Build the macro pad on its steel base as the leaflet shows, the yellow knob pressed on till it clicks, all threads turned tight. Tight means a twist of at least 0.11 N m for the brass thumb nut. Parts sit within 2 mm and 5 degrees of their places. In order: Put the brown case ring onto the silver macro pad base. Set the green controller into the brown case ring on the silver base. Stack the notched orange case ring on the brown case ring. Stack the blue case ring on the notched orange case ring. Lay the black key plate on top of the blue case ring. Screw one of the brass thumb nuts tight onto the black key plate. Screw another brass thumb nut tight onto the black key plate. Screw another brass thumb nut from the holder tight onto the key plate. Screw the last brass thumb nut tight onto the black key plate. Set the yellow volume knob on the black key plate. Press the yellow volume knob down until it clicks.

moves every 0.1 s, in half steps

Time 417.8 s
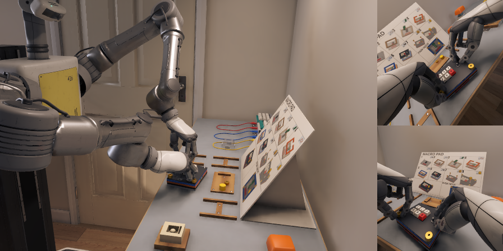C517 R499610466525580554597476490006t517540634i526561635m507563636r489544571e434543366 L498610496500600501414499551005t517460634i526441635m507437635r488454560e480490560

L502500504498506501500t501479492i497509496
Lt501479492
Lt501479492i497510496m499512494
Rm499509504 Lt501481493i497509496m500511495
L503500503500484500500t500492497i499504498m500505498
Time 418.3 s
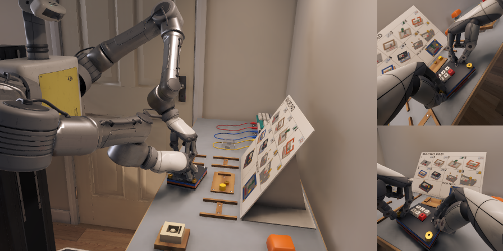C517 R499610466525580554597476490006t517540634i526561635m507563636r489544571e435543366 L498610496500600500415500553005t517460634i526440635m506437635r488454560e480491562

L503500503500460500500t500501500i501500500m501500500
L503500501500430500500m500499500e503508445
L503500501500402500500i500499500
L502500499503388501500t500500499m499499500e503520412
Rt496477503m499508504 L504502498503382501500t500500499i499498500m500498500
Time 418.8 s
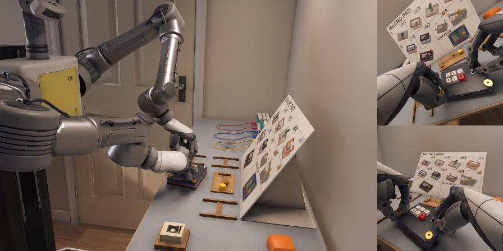C517 R499610466525580554597476490006t517540634i526561635m507563636r489544571e435543366 L498610496499600500400499490010t516463634i527438635m507436636r488454560e481493549

L504502498502382499500t500502500i499497500m500497500
L503502501500380500500t500502500i499497500e509542442
L503502501501382502500i500498500
L504502500501382502500
L504502500501382502500i500499500r500502504
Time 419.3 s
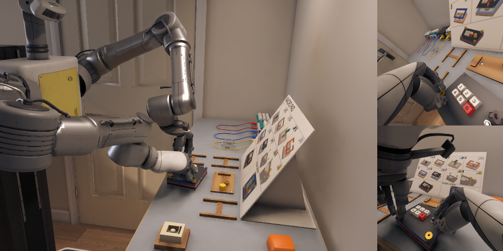C517 R500610466526580554597476490006t517540634i526561635m507563636r489544571e435543366 L498610496500600500459500409016t516465634i526435635m507433636r488454560e484504536

Rt496478503 L504502500498382501500t500501500i499500500m500502499r501503511e521552498
L505502502498382501500t500497501i500504500m500505500
Rm500508504 L506502504498382501500m500505500
L506504504500398500500t501496500i500505500m500505500r500500502
L503504503500422500500i500505500m500501499
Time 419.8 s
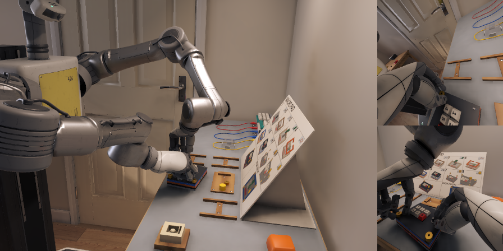C517 R500610466526580554597476490006t517540634i526561635m507563636r489544571e434543366 L499610496500600500555500416010t516464635i526438635m507436636r489457571e489515540

L503502503498468501500t500499500i500505500
Rt496479503 L503502501498520501500t501494498i499502499m500505498e496494491
Rm499507503 L502502499498568501500t501485496i498504498m500509497r500500497
L501500497500598500500t502483494i498505497m499510496
L502500499500614500500t502482494i498507497m499510496r500500497e476454469
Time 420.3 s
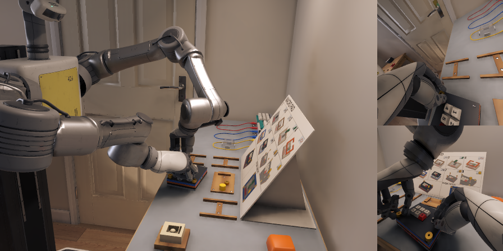C517 R500610466526580554597476490006t517540634i526561635m507563635r489544571e435543366 L499610496500600499534499406006t517462634i525441635m507437636r489457569e488513538

L500500500500620500500t502481493i498508497m499511495r500500497
L498500501500622500500t502479492i498509496m500512494r500500497
L499500503500620500500t502479491r500500497
L499500503500620500500t502479492r500499497e482450520
L499500503500620500500t502478492r500499497
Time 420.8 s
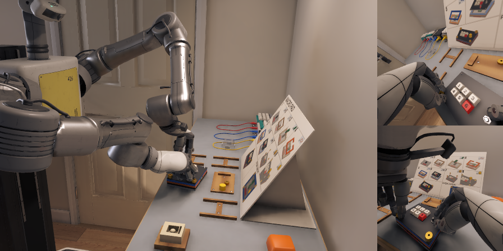C517 R500610466526580554597476490006t517540634i526561635m507563635r489544571e435543366 L499610496499600500436499423005t517461634i525442634m507438635r489456564e483501538

L498498505499618498500t502478492i498508497m499511495r500499497
Rt496479503 L498498505499620498500t501478492
Rm499506503 L500500504500620500500t501478492r500499498e492468577
Rt496480503 L500500506500620500500t501479492
L501498508500602500500t501479492r500498499
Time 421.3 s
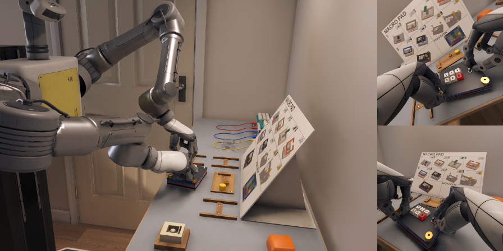C517 R500610466526580554597476490006t517540634i526561635m507563635r489544571e435543366 L498610496499600501401499517005t517461634i525441635m506438635r489455561e481492554

L501500508500580500500t501481493m500510496e495488562
L502500506500532500500t500491497i499504498m500505498r499500500e497494525
L502500504498482501500t500501500i500501500m500500499r500501500
Rm500505503 L503500503498434501500i500500499m500500499e507512458
L503500503500402500500t500501500m500500499
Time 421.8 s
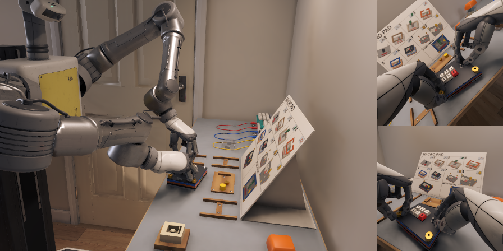C517 R500610466526580554597476490006t517540634i526561635m507563635r489544571e434543366 L498610496499600500405499530009t516462634i526439635m506436635r489454560e481492558

L503500501502386499500t500501500i499500500m500499500e505522412
L502502499502382499500t500501500i499499500m500498501
L502502499500382500500t500502499i499498499m500497500
L502502499501382502500t500502499i500498499e509542442
L504502500501380502500i500498500
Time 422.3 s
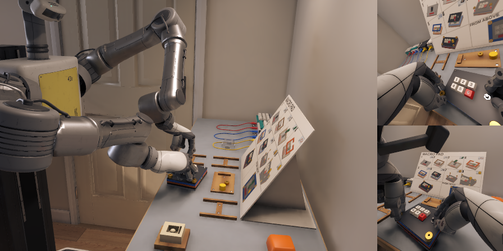C517 R500610466526580554597476490006t517540634i526561635m507563635r489544571e435543366 L498610496500600500426500433014t516465634i525436634m506434635r489454560e483500540

Rt497481504 L504502500501382502500t500500501
L505504502500382500500i500498500r500501504
L505502502500382500500t500501500i500499500m501500500r500502511e519548499
Rm499504503 L505502502498382501500t500498500i500503501m501503500
L505502502498384501500t501495500i500502501m500504500
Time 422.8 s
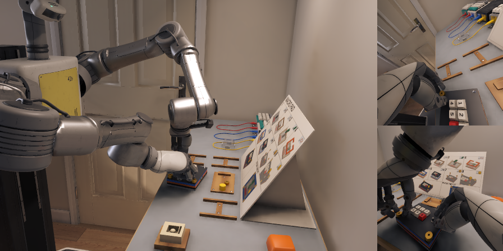C517 R499610466525580554597476490006t517541634i526561635m507563636r489544571e435543366 L498609496500600500521500402016t516466634i525435635m507434635r489456570e487511537

Rm499503502 L506504504498398501500t501496500i500504500m500505500
L504504505498422501500t501495500i500506500m500505500
L503502503498470501500t500501500m500500499
Rt496480502 L503502501498520501500t501493498i500502499m500503498
L502502499500568500500t502484494i499504497m499507496r500500497e487478468
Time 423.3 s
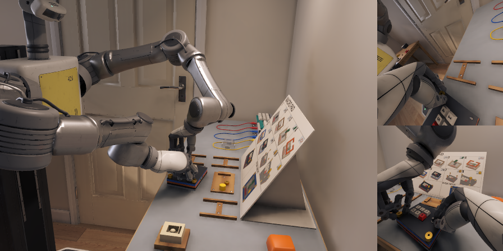C517 R500610466525580554597476490006t517540634i526561635m507563636r489544571e434542366 L499610496500600499563499422009t516463635i526440636m507436635r489456571e490517542

Rm499503501 L502502499500598500500t502479493i498506497m499510496
L500500500500614500500t501484495m500508497r500500497
L500500500500618500500t501483493i499507497m500509496r500500497e477450479
L499500503500620500500t502481493i499508497m500510496r500500497
L499500503500620500500t502479491m499511495r500500497
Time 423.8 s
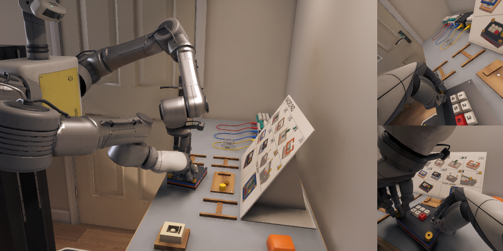C517 R500610466526580554597476490006t517540634i526561635m507563635r489544571e435543366 L499610496499600499472499404006t517461634i526440635m507438635r489456566e485506536

L499500503499618498500t502479492r500499497
L500500504499618498500t502479492r500499497e486454534
L500498504500620500500t502479492i498508497r500499497
L500500504500620500500t502479492
L500500506500618500500t502479492r500499498e493470578
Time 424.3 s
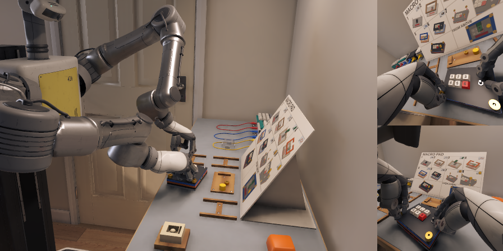C517 R500610466526580554597476490006t517540634i526561635m507563635r489544571e435543366 L498610496499600501403499476005t517461634i526440635m506438635r489455562e482496546

L500500506500618500500t501479492
Rm500502502 L500500506498602501500t501479492r500499499e494482580
L502498506498578501500t501480492
L502498506498548501500t501480492
Lt501480492i497509496
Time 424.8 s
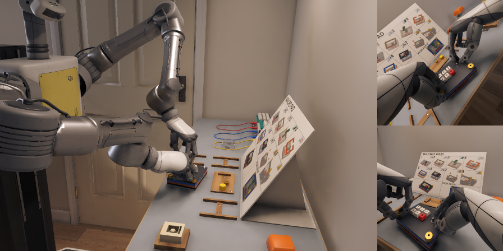C517 R500610466526580554597476490006t517539634i526561635m507562635r489544571e434543366 L498610496500600501415499552005t517460633i526440635m506438635r489454560e480491562

Rt497481504 Lt501480492
Lt501481493
Rm499502502 Lt501483494m500509496
L503500503498482501500t500492497i499504498m500504498
L503500503500458500500t500500499i501500500m500501500
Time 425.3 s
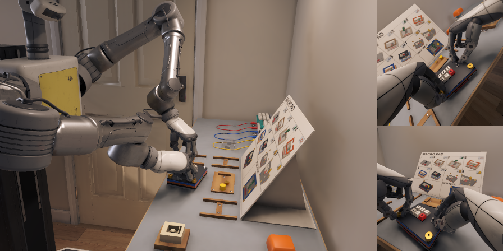C517 R499610466525580554597476490006t517540634i526561635m507563636r489544571e434543366 L498610496500600500412500548007t517460634i525438635m506437635r489454560e481492563

L503500503500426500500t500501500i500499500m500499500e505510448
Rm499501501 L504500500500400500500
L504502498500386500500t500500499i499499500e506522413
L504502498500382500500t500501500i500499500m500498500
Rt497480502 L502502499500382500500i500498500
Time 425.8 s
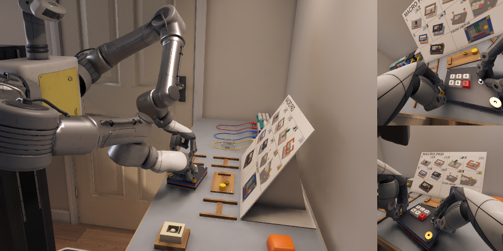C517 R500610466525580554597476491006t517540634i526561635m507563636r489544571e435542366 L498610496500600499408500460012t516464634i525436635m506435635r489454560e482496546

L503502501501380502500m500498500e508542441
Rm499501500 L504502500501380502500
L504502498501380502500t500499499
L504502500501382502500
L505502502500382500500t500501500m501500500r500502505
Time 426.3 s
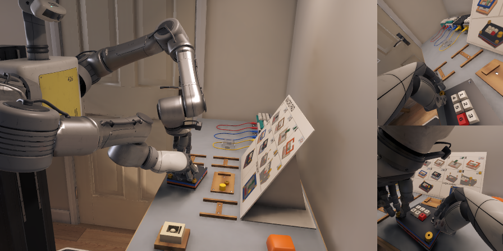C517 R500610466526580554597476490007t517539633i526561635m507563635r489544571e435543366 L499609496500600500489500401014t516464633i525435635m506434635r489454560e485508536

L503504503498382501500t500498501i500504500m501504500r500503511e522550513
Rt497482504 L503504503498380501500t500498501i500505500
L505502502498398501500t500497501i500505500m500505500
L506502504498420501500t500498500i500501500m500501500
Rm500500501 L503502503498468501500t501490496i499504498m500505497r500500499
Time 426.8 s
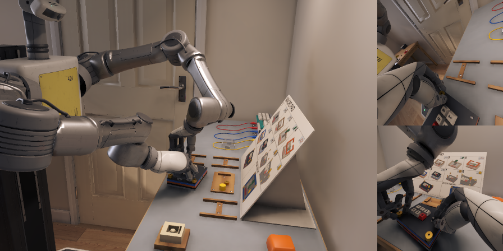C517 R499610466525580554597476491006t517541634i526561635m507563635r489544571e434543366 L499610496501600500568499427009t516463635i526439636m507436636r489457571e490518542

L503502501498520501500t502482493i498507497m499509495r500500497
Rm499499501 L502502499500566500500t502478491i498509496m499511494e487478468
L499500498500598500500t502480492r500500497
L499500498500614500500t502480493r500500497
Rt497481503 L498500501500620500500t501480493r500500497
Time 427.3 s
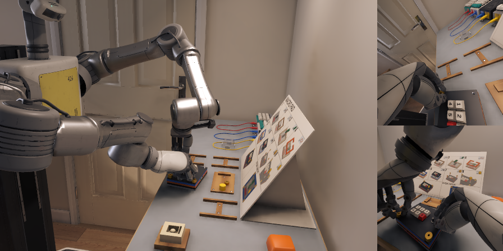C517 R500610466525580554597476490006t517540634i526561635m507563636r489544571e435543366 L499610496500600499504499400006t517461634i525440634m506437634r489457566e488512538

L498500501500620500500t501480493r500499497e477448492
L499500503502620499500t501480492m500510496r500499497
Rm500499500 L499500503502620499500t501480492r500499497
L499500503500620500500t501480492r500499497
L498500505500620500500t501480492e489456552
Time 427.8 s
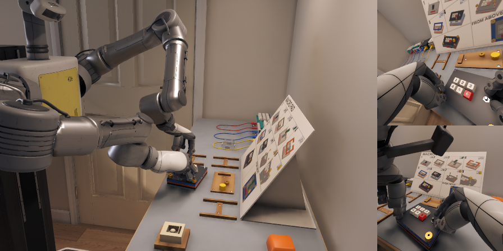C517 R500610466525580554597476490006t517540634i526561635m507563636r489544571e435543366 L498610495499600500415499447006t517461634i525440634m507437635r489455561e483500541

L498500505500620500500t501480492r500499499
Rm499499500 L500500506500620500500t501480492r500498499e493468578
Rt497480503 L500500506498618501500t501481493m499511495
L500500506498602501500t500480493
L500500506498578501500t500482493i499507497m500510495
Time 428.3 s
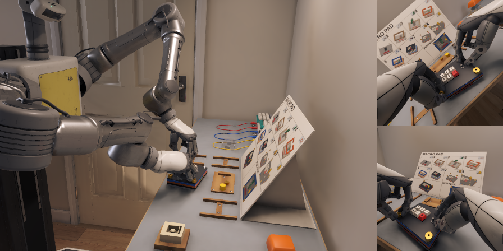C517 R500610466525580554597476490006t517540634i526561635m507563636r489544571e434543366 L498610496500600501408499540005t517460634i525440635m506438635r489453560e482493559

L502500506500532500500t500492498i499504499m501504498
L502500504500482500500t500501500i499500500m501500500e500500489
Rm499499499 L503500501498434501500i499500500m499500500
L503500501498402501500t500501500m499500500e507516426
Rm499498499 L503502501500386500500i500500499m500500499
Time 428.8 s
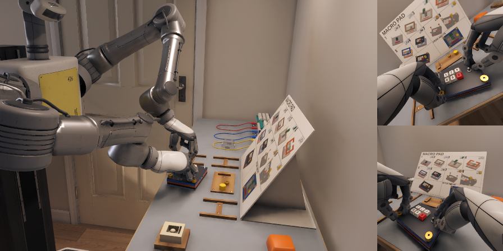C517 R500610466525580554597476491006t517540634i526561635m507563635r489544571e434543366 L498610496499600500400499501010t516463634i525438635m506436635r489453560e482494555

L503502501502380499500t500502499i500499499m500498499
Rt496480502 L503502501501382502500i500498499m500498500e507536428
L504502500501382502500t500501499
L504502498501382502500
Rm500499501 L502502499501382502500
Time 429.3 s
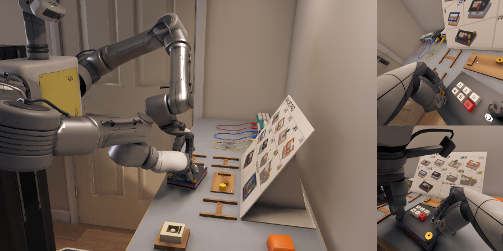C517 R500610466525580554597476490007t517539633i526561635m506561634r489544571e435543367 L498610496500600500450499413014t516465633i525436634m506434635r489453560e484503539

L504502500500382500500i500501501
Rt497482504 L505502502500382500500t499503501i500497501m501500500r500503509e518550497
Rm500500502 L505502502500384500500t500500501i500500501m501504500r500504511
L503502503498384501500t500498501i500503500m500505500
L504502505498398501500i500504500m500505500r500500504
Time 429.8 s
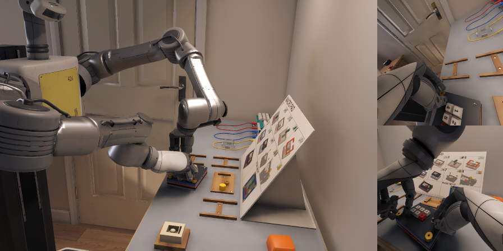C517 R500610466525580554597476490006t517539634i526561635m507561635r489544571e435543366 L499609496500600500548500413012t516465634i525437635m507437636r489457571e489515539

Rm500501501 L506502504498420501500t501496500i500505500m500499500
Rt497482503 L505502502498468501500t500501500i500504500
L503504501498520501500t500501500i500505500e496494491
R500530500499500503500m499501502 L502502499498568501500t500494498i499502499m500506498r500500499
Rt497482504 L501500497500600500500t501485496i499505498m499509497r500500497
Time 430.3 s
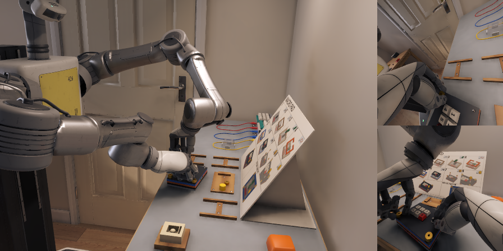C517 R500610466525580554597477490006t517539634i526561635m507561635r489544571e434542366 L499610496499600499544500410008t516463634i525440635m507437635r489456571e490517541

Rm499502502 L499500498500616500500t502479493i498508496m499512495e478456468
L499500498499620498500t502479492i498510495r500500497
L498500501500620500500t502479493i498510496m500511495r500500497
L498500501500620500500t502480492r500500497
L499498503500620500500t501479492r500500497e482448520
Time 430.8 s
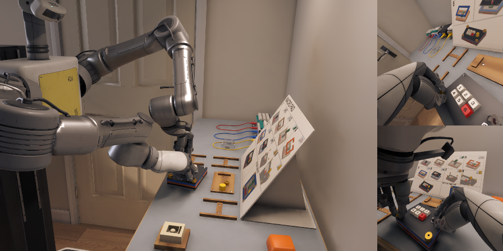C517 R500610466525580554597477491005t517540635i526561635m507562635r489544571e434542366 L499610496499600500444499417005t517461634i526441635m507438635r489456566e485506538

L499498503500620500500t501479492r500499497
Rm500502502 L499500503500620500500t501479492r500499497
Rt497481502 L500500504499620498500t501479492r500499497
Rm500503501 L498500505499622498500t501479492m499512494e494470580
L500498504500620500500t501479492r500499498
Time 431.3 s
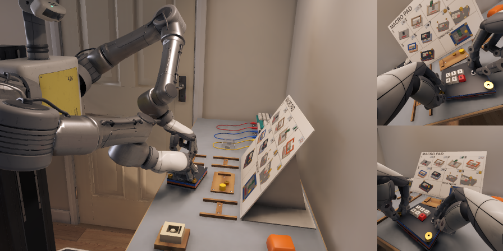C517 R500610466525580554597477490006t517540634i526561635m507562635r489544571e435542366 L498610496500600501400500507005t517461634i526441635m507438635r489455562e483495551

R499530503m500503502 L500498504500604500500t501479492e493482583
L500500506498580501500t501479492r500499499
L500500506498550501500t501479492
Rm500503503 Lt501480492
L500500504500506500500t501480492
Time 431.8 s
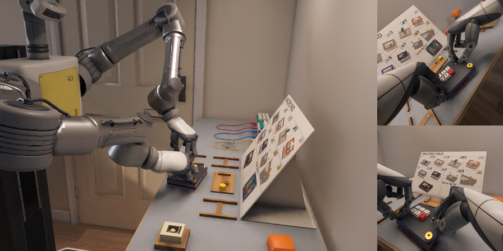C517 R500610466525580554597476490006t517540634i526561635m507561635r489544571e435543366 L498610496500600501415499553005t517461634i526441635m507438635r489454560e481493565

Rm500504503 Lt501480493
L501500502500500500500t501480493
Lt501481493
Rt497482504 Lt501480492
Lt501480492
Rm500505503 Lt501480492
L501500502t501480492
Lt501480492
Lt501480493
Lt501480493
Rt497480503 L501500502500492500500t500488496i498506498m499508497
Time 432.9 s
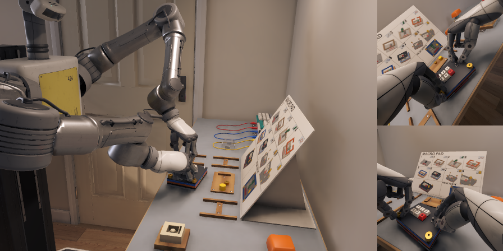C517 R499610466525580554597477490005t517541634i526561635m507562635r489544571e435542366 L498610496500600501415500553005t517461634i526441635m507437635r489454560e481493565

L502500504500470500500t500498499i500501499m500501499
L502500504500442500500t500500499i500499500m500499500
Rt496479502 L503500501500412500500t500501500e508514434
L503500501500392500500i499500500m500500499
L502500499500382500500t500501500i499500500m500499500e507524411
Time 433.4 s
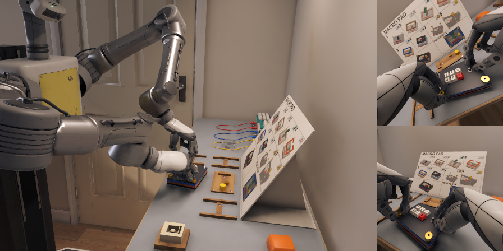C517 R500610466525580554597476490006t517540634i526561635m507562635r489544571e435543366 L498610496500600500400500498010t516463634i527438636m507435636r489454560e483496553

L502502499501382502500t500502500i500497500m500497500
L502502499503382501500t500502499i500497499
L503502501503382501500e509544449
Rm500506504 L504502500500382500500r500500501
L504502500500384500500t500500501i500498501r500502505
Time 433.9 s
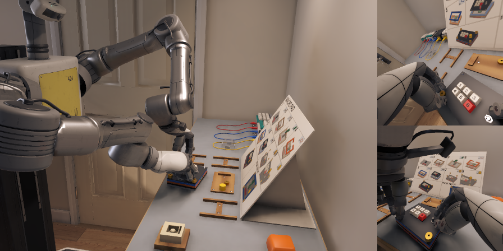C517 R500610466525580554597476490006t517539633i526561635m507561635r489544571e435543367 L498610496500600500452500412016t516466633i526435635m507433636r489454561e485506539

L504502500500384500500r500501506
Rt497481504 L505502502500382500500t500500501i499501501m499504500r500502509e519550505
L503502503498382501500t501497500i499506500m499506500
Rm500507504 L504502505498392501500t501495500i499507500m500506500
L504502505498412501500i500507499
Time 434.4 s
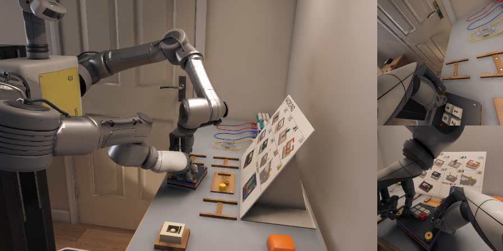C517 R500610466525580554597476490005t517540634i526561635m507562635r489544571e435543366 L499610496500600500550500413010t516464634i526438636m507437636r489457571e490517541

L503502503498448501500t500498500i500503499m500503499
L503502501498500501500t501490496i499504498m499507496r500500499
L502502499498548501500t502481493i498507497m499511494r500500497e490482476
L502502499500588500500t502478491i498509496m499513494
L499500498500610500500t502479492i498509496r500500497
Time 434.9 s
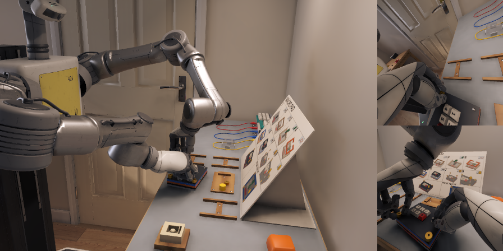C517 R500610466525580554597476490005t517540634i526561635m507562635r489544571e434542366 L499610496500600499542500409006t517461634i526441635m507438635r489456568e490516540

L500500500500618500500t502479492i498509496r500500497
L498500501500620500500t502480492i498509497r500500497
L498500501500622500500t502479492r500500497e481448501
Rt496479503m500507504 L498500501500622500500t502479492r500499497
L499500503500620500500t501480492r500499497
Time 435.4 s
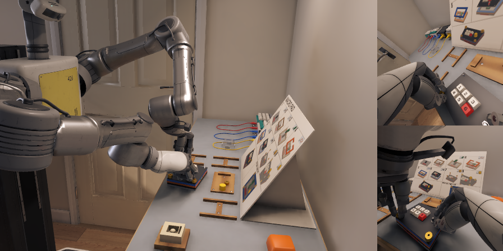C517 R500610466525580554597476490005t517540634i526561635m507562635r489544571e435542366 L499610496499600500442499418005t517461634i526442635m506438636r489456564e485505539

L497500503500620500500t501479492
L498500505500620500500t501479492r500499498e490460560
Rt496479502 L498500505500620500500t501479492
L500500504498620501500t501479492r500499499e493472589
L500500506498612501500t501480492r500499499
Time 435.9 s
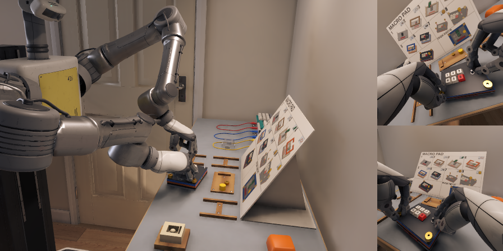C517 R500610466525580554597476490006t517539634i526561635m507561635r489544571e435543367 L498610496499600501400499509005t517461634i526442635m506438636r489454561e483496555

L499500507497590499500t501479492
Rm500509504 L500500506499554498500t501487496i498505498m500507497
L502500504500502500500t500498500i500501500m500501500
R498530501 L502500504500452500500t500501500i500501500m500500499r500501501e504506466
Rm501509505 L503502501498414501500t500501500i500501500m500500499
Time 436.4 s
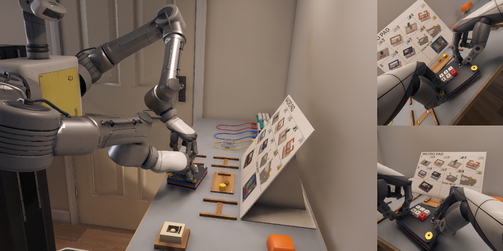C517 R500610466526580554597476490006t517539633i526561635m507562635r489544571e435543366 L498610496500600501406500535008t516462634i527440636m506437636r489454560e483495562

Rt496481504 L502502499500392500500i499500499m500500499e509520415
L502502499501382502500t500501500m500499500
Rm500509505 L502502499503382501500t500503499i499497499m500496500
L503502501502382499500t499504499i500497499m500496500e508538434
L503500501500382500500t500502499i500497499m500498500
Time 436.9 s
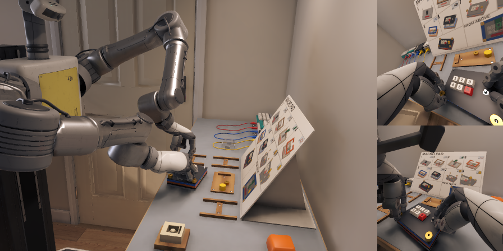C517 R500610466525580554597476490005t517540634i526561635m507562635r489544571e435543366 L498610496500600500420500440015t516466633i526437635m506433635r489455561e485502543

L503502501500382500500i500498500m500499500
L504502500501382502500t500499501i500497501r500501505e515548479
L505502502501384502500r500501506
Rm499508505 L505502502498384501500t500500501i499501501m500503500r500501509
L503504503498382501500t500497500i499505500m500505500r500501506
